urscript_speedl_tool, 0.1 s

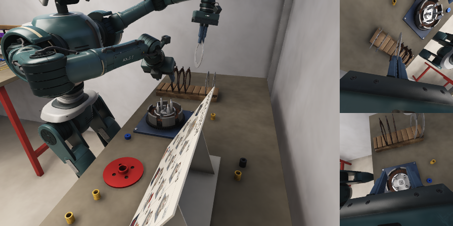R -28 328 806, 20 75 63, 95 0 -30, 52. L 137 244 1033, -17 98 -14, -97 -19 -13, 2. Base. Camera 531, -2 52 85, 100 3 0

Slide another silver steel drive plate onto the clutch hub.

speedl(in_tool([0.040, 0.007, -0.029, 0.01, 0.43, -0.05]), a=5) # right
rq_move(135) # right
speedl(in_tool([0.088, 0.134, 0.027, -0.39, 0.38, -0.96]), a=5) # left
rq_move(254) # left
set_base([0.000, 0.000, 0.00])
